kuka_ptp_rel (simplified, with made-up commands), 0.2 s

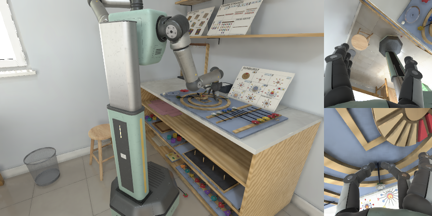R joints 18 8 14 81 -51 -86 -5, 592 -339 834, 21 -7 -98, 75 65 12, 12, tips 0 -16 145, 23 93 136, 0 14 147, -23 95 135. L joints 162 52 -139 121 -84 39 -127, 410 330 1265, 0 0 -100, 0 -100 0, 126, tips 0 76 145, 23 -74 147, 0 -74 147, -23 -74 147. Torso joints 837. Base. Camera -782 -694 1308, 77 50 -38, 54 -84 -2

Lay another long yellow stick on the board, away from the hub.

R: PTP_REL {A1 0.08, A2 -0.29, A3 0.40, A4 0.29, A5 -0.24, A6 -0.46, A7 -0.11}
R: SET_index({index_x 0.0, index_y 3.5, index_z -3.2})
R: SET_ring({ring_x 0.0, ring_y 1.4, ring_z -1.2})
